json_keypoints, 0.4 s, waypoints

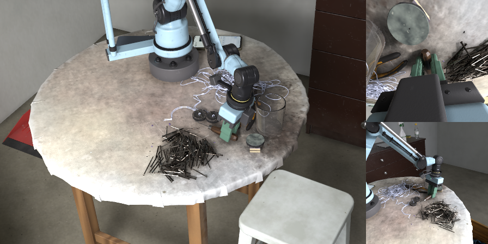R 377 48 18, -20 -16 -97, 61 -79 0, 20. Camera 1558 -351 1091, -75 18 -64, 28 96 -6
{"arm": {"points": [400.9, 66.7, 134.5, 364.9, 63.4, 18.3, 389.0, 32.0, 18.5]}}

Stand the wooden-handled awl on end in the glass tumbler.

{"arm": {"points": [368.2, 66.6, 248.8, 388.2, 70.2, 130.1, 396.7, 52.3, 132.7]}}
